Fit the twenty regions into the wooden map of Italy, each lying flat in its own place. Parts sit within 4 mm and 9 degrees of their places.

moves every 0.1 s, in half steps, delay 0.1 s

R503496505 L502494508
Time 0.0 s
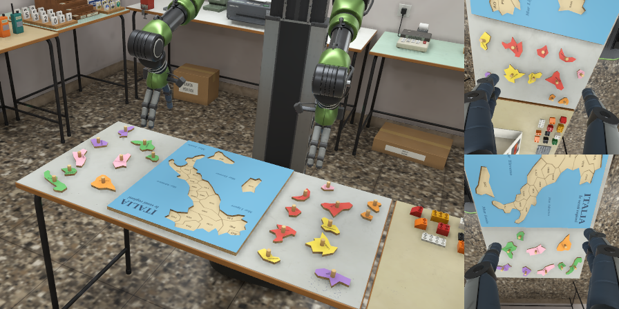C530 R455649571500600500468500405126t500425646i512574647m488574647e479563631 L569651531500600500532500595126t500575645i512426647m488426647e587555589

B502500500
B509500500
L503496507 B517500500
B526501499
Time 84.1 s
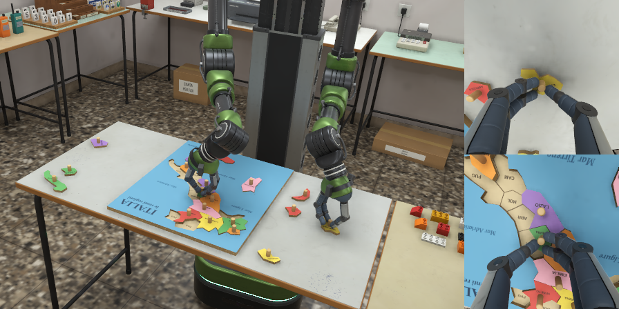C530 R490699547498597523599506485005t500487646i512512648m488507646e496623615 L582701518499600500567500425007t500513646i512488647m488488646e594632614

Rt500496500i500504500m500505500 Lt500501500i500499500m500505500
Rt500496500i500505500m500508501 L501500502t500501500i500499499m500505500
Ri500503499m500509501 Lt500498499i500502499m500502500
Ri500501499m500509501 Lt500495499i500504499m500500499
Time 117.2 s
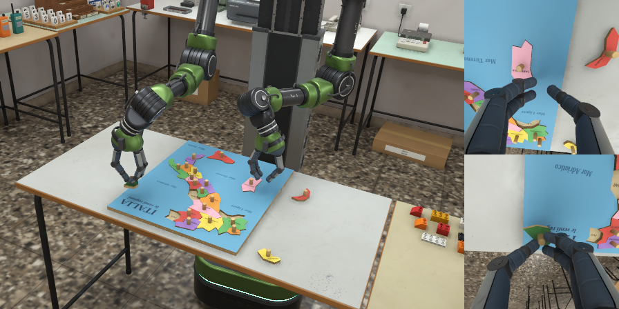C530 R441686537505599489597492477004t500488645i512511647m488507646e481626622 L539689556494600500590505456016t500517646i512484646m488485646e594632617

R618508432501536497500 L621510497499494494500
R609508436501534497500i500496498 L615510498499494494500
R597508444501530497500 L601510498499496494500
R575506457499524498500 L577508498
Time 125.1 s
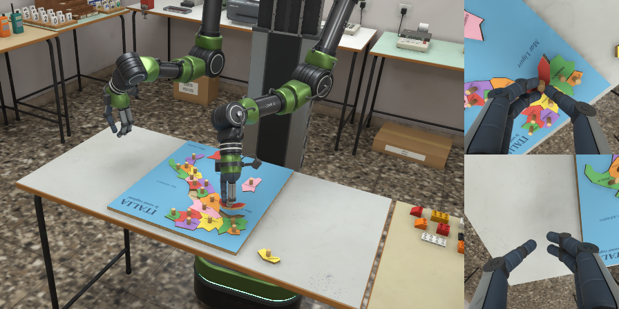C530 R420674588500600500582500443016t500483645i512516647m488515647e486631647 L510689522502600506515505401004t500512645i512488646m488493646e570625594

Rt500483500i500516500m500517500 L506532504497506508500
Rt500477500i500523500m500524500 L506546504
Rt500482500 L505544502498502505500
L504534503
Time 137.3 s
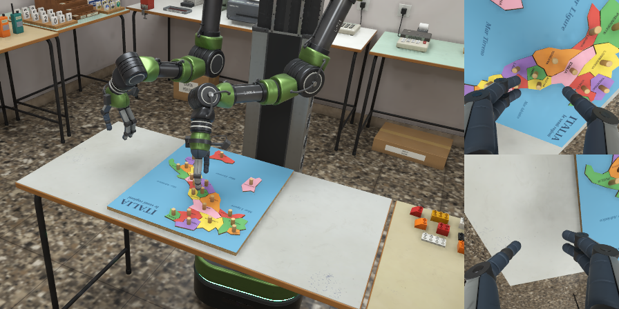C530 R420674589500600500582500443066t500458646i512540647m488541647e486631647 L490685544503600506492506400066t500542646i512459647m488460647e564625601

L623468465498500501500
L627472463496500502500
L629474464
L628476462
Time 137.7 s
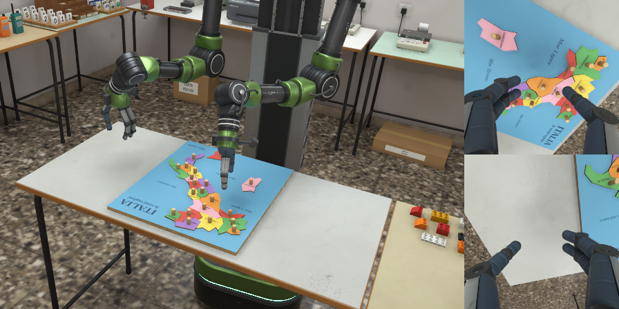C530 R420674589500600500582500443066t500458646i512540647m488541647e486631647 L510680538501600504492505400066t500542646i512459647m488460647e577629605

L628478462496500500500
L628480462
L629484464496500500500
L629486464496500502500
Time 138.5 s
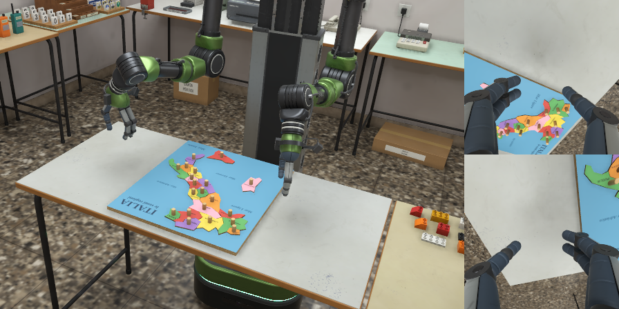C530 R420674589500600500582500443066t500458646i512540647m488541647e486631647 L551675526500600501492501400066t500542646i512459647m488460647e594632616

L581496479497500499500
L558498483
L534498492
hold
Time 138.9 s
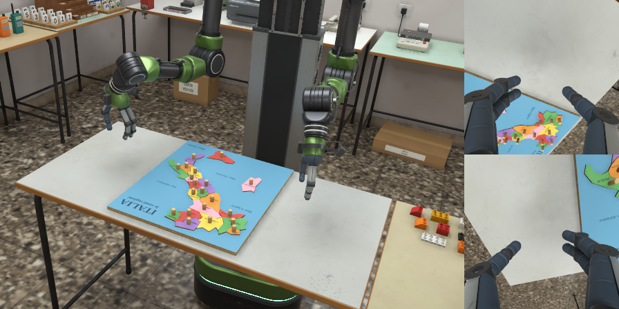C530 R420674589500600500582500443066t500458646i512540647m488541647e486631647 L564675522500600500492500400066t500542646i512459647m488460647e596632619

hold
hold
L501500502
hold
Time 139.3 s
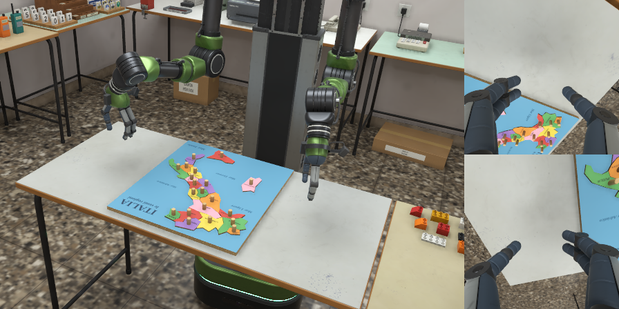C530 R420674589500600500582500443066t500458646i512540647m488541647e486631647 L565674522500600500492500400066t500542646i512459647m488460647e596632619

hold
hold
hold
hold
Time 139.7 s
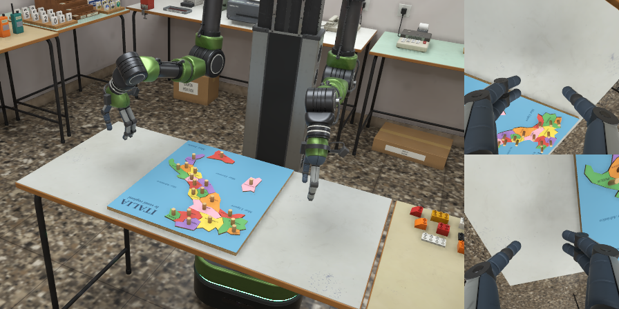C530 R420674589500600500582500443066t500458646i512540647m488541647e486631647 L565675522500600500492500400066t500542646i512459647m488460647e596632619

done
